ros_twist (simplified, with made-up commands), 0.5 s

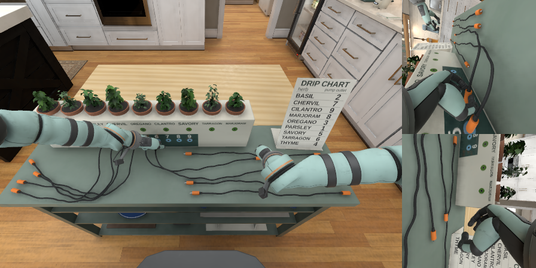R 447 -236 898, 29 -57 -77, 89 45 0, 8, tips 15 25 91, 15 54 92, 5 37 62. L 551 188 819, 48 3 -88, -5 100 0, 1, tips 16 -31 89, 16 -51 92, 5 -38 52. Base. Head 0 45. Camera 117 0 1411, 65 0 -76, 0 -100 0

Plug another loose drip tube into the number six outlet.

right_twist: {linear: {x: 0.000, y: 0.000, z: 0.000}, angular: {x: 0.00, y: 0.00, z: 0.00}}
right_gripper: {position: 0.009}
right_thumb: {thumb_x: 0.000, thumb_y: 0.000, thumb_z: 0.000}
right_index: {index_x: 0.000, index_y: 0.000, index_z: 0.000}
right_middle: {middle_x: 0.000, middle_y: 0.000, middle_z: 0.000}
left_twist: {linear: {x: 0.016, y: -0.014, z: 0.008}, angular: {x: 0.00, y: 0.00, z: 0.00}}
left_gripper: {position: 0.000}
left_thumb: {thumb_x: 0.000, thumb_y: 0.000, thumb_z: 0.000}
left_index: {index_x: 0.000, index_y: 0.000, index_z: 0.000}
left_middle: {middle_x: 0.000, middle_y: 0.000, middle_z: 0.000}
cmd_vel: {linear: {x: 0.000, y: 0.000}, angular: {z: 0.000}}
head: {pan: 0.00, tilt: 0.00}
